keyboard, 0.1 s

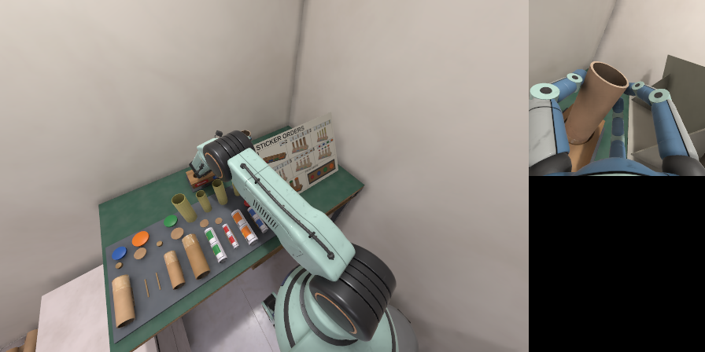R -81 544 667, 73 -1 69, 69 2 -73, 43, tips 0 -55 148, 14 10 147, -13 10 147. Base. Camera 700, 0 77 63, 100 0 0

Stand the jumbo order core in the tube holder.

> f1 x15
